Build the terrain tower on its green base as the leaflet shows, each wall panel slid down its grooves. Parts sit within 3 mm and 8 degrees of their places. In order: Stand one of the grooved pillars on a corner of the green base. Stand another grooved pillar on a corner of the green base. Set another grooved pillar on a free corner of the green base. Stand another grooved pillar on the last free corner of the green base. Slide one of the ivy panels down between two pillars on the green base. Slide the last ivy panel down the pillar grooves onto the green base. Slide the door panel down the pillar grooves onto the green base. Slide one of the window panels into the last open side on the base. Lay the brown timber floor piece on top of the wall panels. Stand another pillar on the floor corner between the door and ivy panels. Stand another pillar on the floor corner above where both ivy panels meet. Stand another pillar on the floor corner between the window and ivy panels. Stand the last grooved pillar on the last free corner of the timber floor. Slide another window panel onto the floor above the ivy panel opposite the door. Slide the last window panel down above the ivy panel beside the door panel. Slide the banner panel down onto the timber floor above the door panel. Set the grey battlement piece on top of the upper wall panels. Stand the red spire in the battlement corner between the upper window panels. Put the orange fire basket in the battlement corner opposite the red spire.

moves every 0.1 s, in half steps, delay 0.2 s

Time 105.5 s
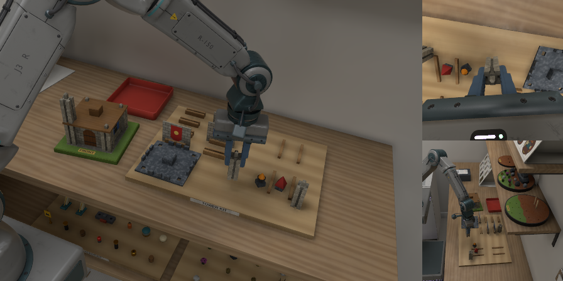C539 R519648417500600500400500509023e450540391

R405478555
R405476555498502501500
R405476553500502500500
R405478553500504500500
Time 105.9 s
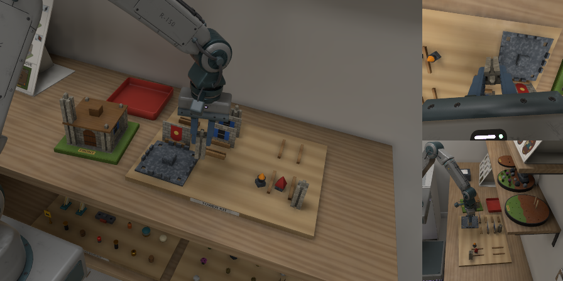C539 R501644427499600501401499511023e437535390

R407478552e445488496
R405478555501504502500
R405478555
R407476552500504500500
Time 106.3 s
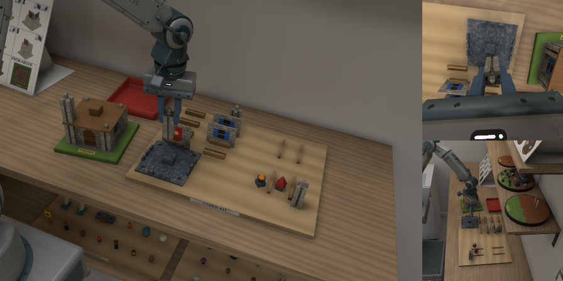C539 R482639438500600500401500513023e426532388

R407476552
R405478553500502500500
R405478555501502502500
R407478552501504502500
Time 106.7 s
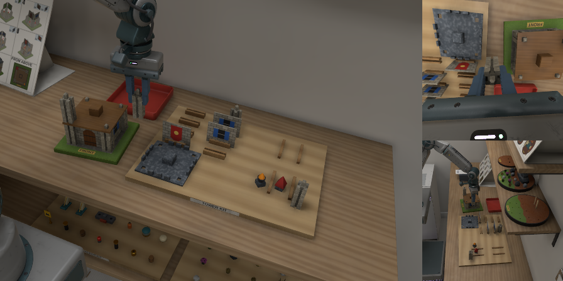C539 R462634449500600500401500516023e417531387

R405482555e459508512
R407490552500504500500
R412508550
R426524542500502500500
